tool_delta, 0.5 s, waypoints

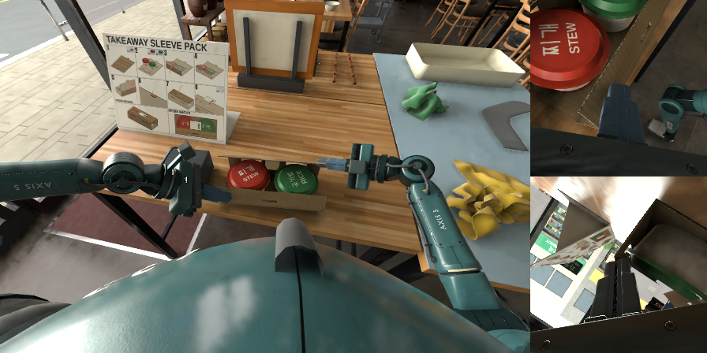R 158 428 382, -84 33 42, -8 71 -70, 1. L -95 424 269, 75 65 16, 21 0 -98, 0. Base. Head 7 52. Camera 507, 0 79 62, 100 0 0

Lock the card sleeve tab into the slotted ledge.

R501501500498500504499 L481525506500500500500 B500500500
